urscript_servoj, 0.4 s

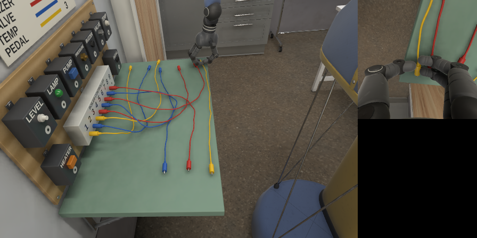R joints 88 85 -114 125 -60 -24 108, 521 -542 806, 20 -5 -98, 94 28 18, 5, tips 0 -14 157, 15 10 157, -15 16 160. Torso joints 730. Base. Camera 534 523 1410, 10 -73 -67, -99 -4 -9
servoj([1.5359, 1.4804, -1.9831, 2.1731, -1.0522, -0.4138, 1.8844])
rq_move(247)
set_thumb([0.000, -0.014, 0.157])
set_index([0.015, 0.010, 0.157])
set_middle([-0.015, 0.016, 0.160])
set_torso([0.730])
set_base([0.000, 0.000, 0.0000])

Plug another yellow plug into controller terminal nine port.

servoj([1.5504, 1.4889, -1.9632, 2.1887, -1.0915, -0.3999, 1.9012])
rq_move(255)
set_thumb([0.000, -0.004, 0.152])
set_index([0.015, 0.005, 0.156])
set_middle([-0.015, 0.004, 0.155])
set_base([0.000, 0.000, -0.0004])
